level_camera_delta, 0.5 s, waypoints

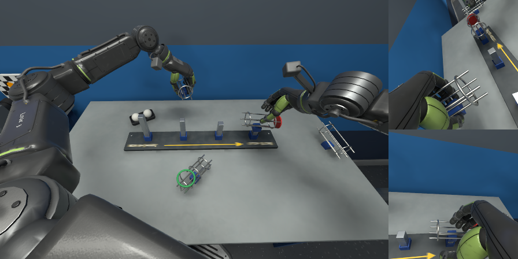R 229 334 362, -39 91 17, 39 -1 92, 50, tips 15 14 124, 21 80 126, 4 79 125, -12 80 121, -28 82 109. L -42 357 516, -1 100 5, -97 0 -25, 24, tips 15 -26 124, 21 -65 126, 3 -64 125, -13 -58 121, -27 -60 109. Base. Camera 1385, 0 75 66, 100 0 0

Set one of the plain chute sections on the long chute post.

R505501500500500500501t500500500m500501501r500500500l500500500 L504500500500500501485t500484496i499510497m500505498r500500500l499501500 B478529535
